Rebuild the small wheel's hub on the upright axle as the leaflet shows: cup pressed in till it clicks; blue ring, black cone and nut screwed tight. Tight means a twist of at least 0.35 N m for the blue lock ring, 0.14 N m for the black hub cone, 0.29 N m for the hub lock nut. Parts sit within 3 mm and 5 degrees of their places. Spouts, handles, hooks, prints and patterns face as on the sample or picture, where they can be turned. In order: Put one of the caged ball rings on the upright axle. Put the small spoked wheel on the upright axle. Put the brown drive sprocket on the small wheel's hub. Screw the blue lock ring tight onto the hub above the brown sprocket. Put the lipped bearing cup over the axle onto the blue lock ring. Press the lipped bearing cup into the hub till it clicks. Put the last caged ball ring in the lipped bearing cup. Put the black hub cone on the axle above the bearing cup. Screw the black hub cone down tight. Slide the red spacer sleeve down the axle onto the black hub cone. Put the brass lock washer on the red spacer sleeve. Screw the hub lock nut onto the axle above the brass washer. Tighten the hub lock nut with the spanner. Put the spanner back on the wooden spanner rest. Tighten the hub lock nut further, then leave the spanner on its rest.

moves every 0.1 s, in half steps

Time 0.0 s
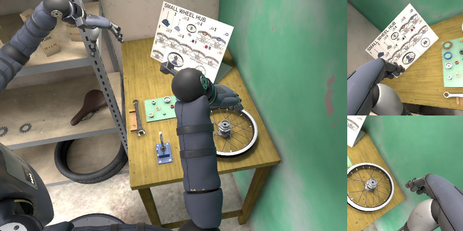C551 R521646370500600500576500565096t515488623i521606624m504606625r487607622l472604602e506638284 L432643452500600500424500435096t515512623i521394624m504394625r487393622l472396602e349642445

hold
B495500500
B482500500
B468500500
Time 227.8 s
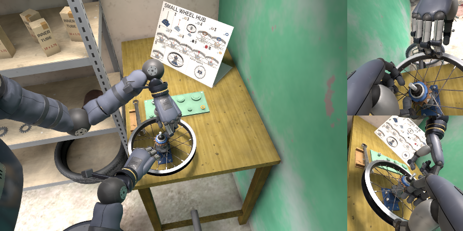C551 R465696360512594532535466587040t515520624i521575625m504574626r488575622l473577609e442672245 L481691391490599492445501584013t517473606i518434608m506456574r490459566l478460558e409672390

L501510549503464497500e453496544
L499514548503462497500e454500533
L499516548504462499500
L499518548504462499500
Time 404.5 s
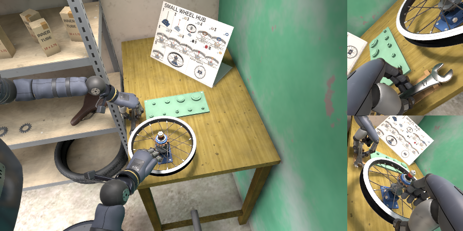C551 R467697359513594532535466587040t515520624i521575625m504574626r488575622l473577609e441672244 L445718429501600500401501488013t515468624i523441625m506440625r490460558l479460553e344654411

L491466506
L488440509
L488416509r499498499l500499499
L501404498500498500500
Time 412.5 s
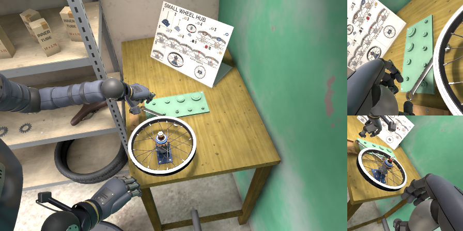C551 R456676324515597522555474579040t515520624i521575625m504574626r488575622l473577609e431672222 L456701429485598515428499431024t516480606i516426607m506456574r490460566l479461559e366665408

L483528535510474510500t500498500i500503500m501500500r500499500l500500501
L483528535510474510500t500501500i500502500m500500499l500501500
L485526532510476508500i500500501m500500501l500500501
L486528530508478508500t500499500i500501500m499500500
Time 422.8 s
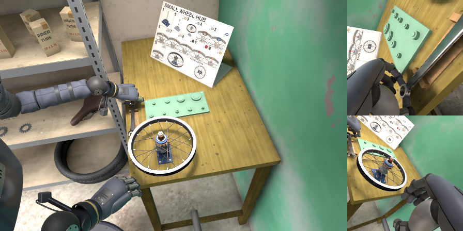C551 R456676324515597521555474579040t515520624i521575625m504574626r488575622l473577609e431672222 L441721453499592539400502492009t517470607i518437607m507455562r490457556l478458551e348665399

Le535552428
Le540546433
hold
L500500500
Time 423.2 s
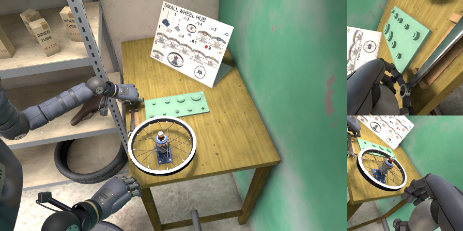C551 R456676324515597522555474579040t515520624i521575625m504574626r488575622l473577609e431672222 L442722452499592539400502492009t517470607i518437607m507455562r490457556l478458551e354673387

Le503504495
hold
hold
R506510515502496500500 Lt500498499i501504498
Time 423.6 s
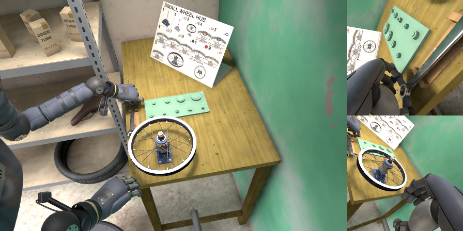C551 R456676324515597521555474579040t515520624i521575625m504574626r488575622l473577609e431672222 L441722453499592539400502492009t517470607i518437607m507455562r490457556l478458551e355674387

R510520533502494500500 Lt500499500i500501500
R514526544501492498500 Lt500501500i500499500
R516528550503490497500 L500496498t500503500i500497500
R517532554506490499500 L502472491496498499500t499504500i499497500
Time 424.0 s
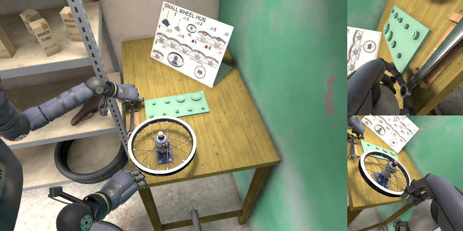C551 R459682333514596524550472582040t515520624i521575625m504574626r488575622l473577609e433673227 L441721452499592539400502492012t517472607i518435608m507455562r490457556l478458551e355674387

R517534556506490499500 L504450481491496498500t499505500i499496500m500500502r500501501l500501501
R517534558503488497500 L509446461481494498500t499503499m500501506r500503503l500500503
R517534558503488497500 L513454442470490497500t500501499i500498500m500502507r500502506l500501504
R518530553504490499500 L515458433466488496500m500501507r500501504
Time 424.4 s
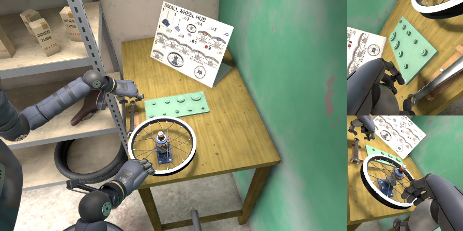C551 R463689346514595528542469585040t515520624i521575625m504574626r488575622l473577609e436673235 L443711444499597526401503487017t516476606i517431608m507457568r490460559l478459554e355674386

R515528548504492499500 L515462433466488496500m500500506r500500503l501502504
R513524540503492497500 L513470440470488497500r500500502
R510522535503494497500 L511480448475490498500r500500502l501501503e520512479
R509516529504496499500 L508502465483494498500r500500502l500500502
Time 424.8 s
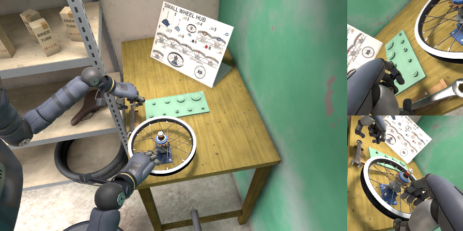C551 R466695356513594531537467587040t515520624i521575625m504574626r488575622l473577609e439673242 L446704429501600504403502478017t516476606i517431608m507457574r490460563l479461558e359677382

R507512521502496500500 L504520483492498500500r500500502
R505506511 L501518496r500500502l500500501
R501502504 L500508500
hold
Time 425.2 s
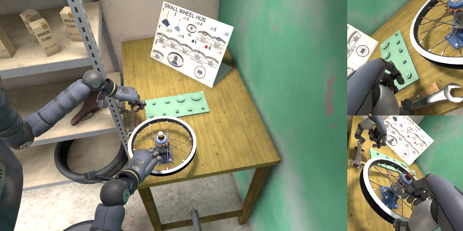C551 R467697359513594532535466587040t515520624i521575625m504574626r488575622l473577609e440673244 L447707427501600500403501477017t516476606i517431608m507457574r490460565l479461559e359677380

hold
hold
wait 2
R499500502
hold
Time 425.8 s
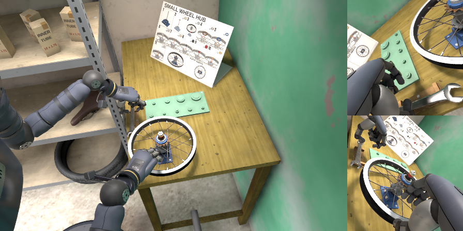C551 R467697359513594532535466587040t515520624i521575625m504574626r488575622l473577609e440673244 L447707427501600500403501477017t516476606i517431608m507457574r490460566l479461560e359677380

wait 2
Lt501500501i500498502m499500501
Lt501505509i500491511m499499512
Lt501518516i501478516m498485535
Lt501529515i504472513m499463546
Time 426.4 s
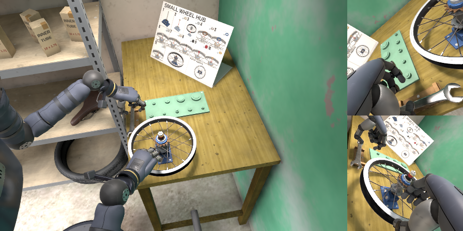C551 R466697359513594532535466587040t515520624i521575625m504574626r488575622l473577609e439673245 L447707427501600500403501477031t518483616i517419620m505455590r490460566l479461560e359677380

Lt498529507i505476504m501443535
Lt498517501i505488500m502454516
Lt498508499i503495499m502473502
hold
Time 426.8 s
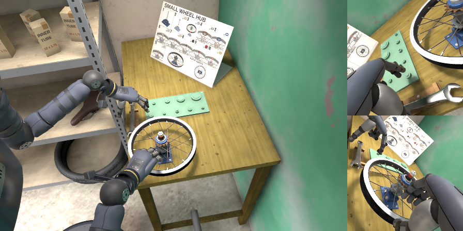C551 R466697359513594532535466587040t515520624i521575625m504574626r488575622l473577609e439673245 L447707427501600500403501477096t516511623i523395624m506397626r490460566l479461560e359677380

Li501499500m500496499
L498502499500502500500t499491501i501511501m500508500
L494506499500508498500t499486501i500516501m500512500
L492508500500512498500t500485501m500512500
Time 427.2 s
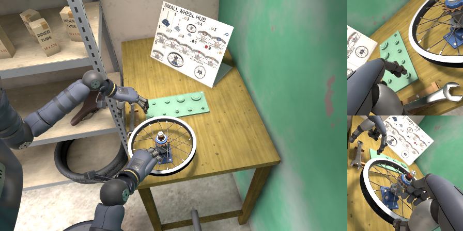C551 R466697359513594532535466587040t515520624i521575625m504574626r488575622l473577609e440673245 L446708427501600500402501479085t515504624i524406626m507402625r490460566l479461560e358677380

L489510498500514500500t500488500i500511500m500512500
L491510498500514500500t500487500i500512500m500512500
L491512498500514500500t500487500i500512500m500512500
L493516497500510500500t500488500i500512500m500512500
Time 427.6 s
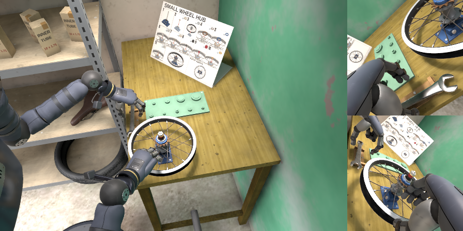C551 R466697359513594532535466587040t515520624i521575625m504574626r488575622l473577609e440673245 L444710427501600500401501490053t515487624i524421625m507417625r490460566l479461560e355675383

L496524499500506500500t500490500i500510500m500512500
L498526499500504500500t500492500i500505500m500507500
L498524500t500498500i500503500m500505500
L500520500i500501500m500501500
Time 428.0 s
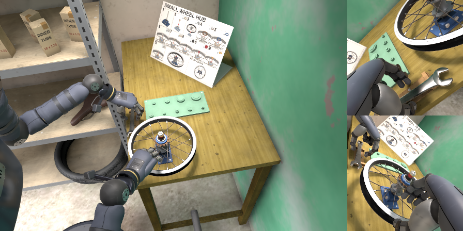C551 R466697359513594532535466587040t515520624i521575625m504574626r488575622l473577609e440673245 L444715427501600500400501493033t515477625i524429625m507428625r490460566l479461560e355675382

L500518500t500495499i500504499m500504499
L500514500t500498500i500501500m500502500
Lt501492498i500504499m500504499l500500499
Lt500501500i500499500m500500501l501500500
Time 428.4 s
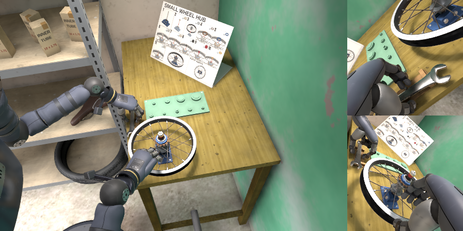C551 R466697359513594532535466587040t515520624i521575625m504574626r488575622l473577609e440673245 L444719427501600500400501493027t515474624i524432625m506432625r490460566l479461559e355675382

Lm500499500l500500501
Ll500500501
Lt500497501i500503501m500505500
L500498500m500505500
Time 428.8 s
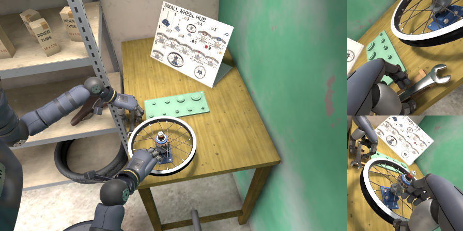C551 R466697359513594532535466587040t515520624i521575625m504574626r488575622l473577609e440673245 L444719427501600500400501493028t515475624i524432625m507432625r491460566l479461560e355675382

Lt500495500i500505500m500505500
Lt500495500i500506500m500505500
Lt500495500i500506500m500505500
Lt500495500i500506500m500505500
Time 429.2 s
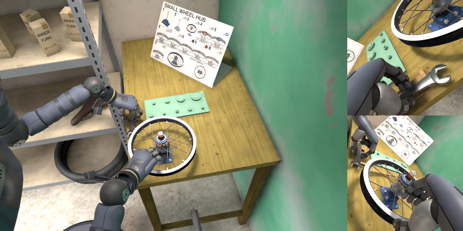C551 R466697359513594532535466587040t515520624i521575625m504574626r488575622l473577609e440673245 L444718427501600500400501493015t515469625i524439626m507439625r490460566l479461560e355675382

Lt500499500i500503500m500501500
Lt500495498i499503499m500502499l500500499
Lt501490497i499504498m499503498r500500497l500500497
Lt501488496i499505498m499504498l501500497
Li499506498m500505498r500500497
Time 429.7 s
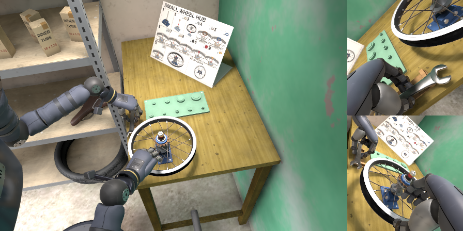C551 R466697359513594532535466587040t515520624i521575625m504574626r488575622l473577609e440673245 L444718427501600500400501493013t515468624i524440626m506440625r491460563l479461558e355675382

Lt501489497r500500497l501499497
hold
Lr500500497l500500498
Lr499500497l500500498
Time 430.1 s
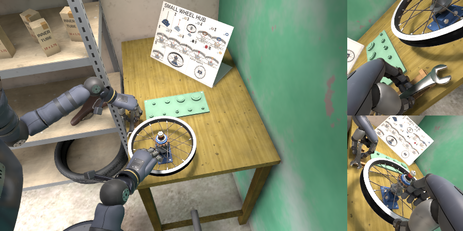C551 R466697359513594532535466587040t515520624i521575625m504574626r488575622l473577609e440673245 L444718427501600500400501493013t515468624i523440626m507440625r491460560l479460555e355675382

L500494500
L500486500r500499498l500499498
L500480500
L500480498
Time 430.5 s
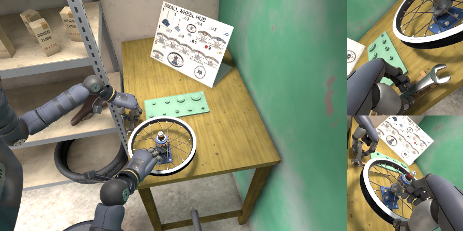C551 R466697359513594532535466587040t515520624i521575625m504574626r488575622l473577609e440673245 L444716427501600500400501493013t515468624i523440626m507440625r490459557l479459552e355675382

L500484500m499505498r499499499l500499499
hold
hold
Lr500498499
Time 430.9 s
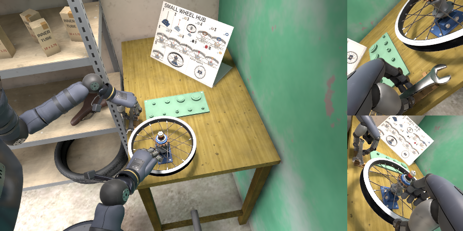C551 R466697359513594532535466587040t515520624i521575625m504574626r488575622l473577609e440673245 L444714427501600500400501493013t515468624i523440626m506440625r490459557l478458552e354675383

hold
L496484501
L489460505e496496507
L487440507
